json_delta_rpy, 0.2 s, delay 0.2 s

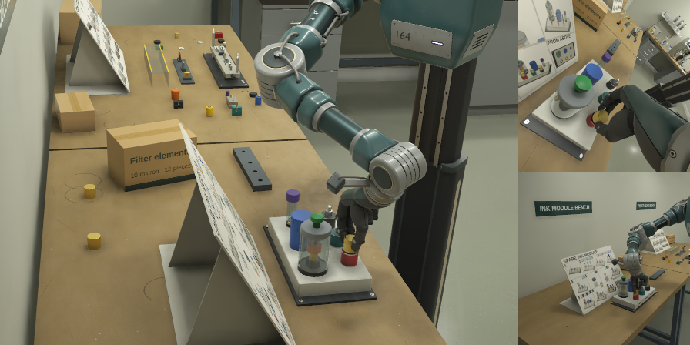R 404 77 86, 0 0 -100, -57 -82 0, 18, tips 15 32 123, 23 65 125, 6 64 124, -10 40 60, -21 40 54. Base. Camera 1503 671 803, -72 -54 -43, -61 79 5

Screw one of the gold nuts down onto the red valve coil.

{"arm": {"position": {"x": -0.2, "y": -0.6, "z": 0.1}, "rotation": {"roll": 0.2, "pitch": 0.0, "yaw": -25.4}, "grip": 0.04, "thumb": {"thumb_x": -2.4, "thumb_y": -15.2, "thumb_z": 5.0}, "index": {"index_x": 0.2, "index_y": 7.8, "index_z": 2.0}, "middle": {"middle_x": -0.8, "middle_y": 7.4, "middle_z": 2.7}, "ring": {"ring_x": 0.1, "ring_y": -1.4, "ring_z": 2.5}, "little": {"little_x": -0.4, "little_y": 0.0, "little_z": 1.2}}}
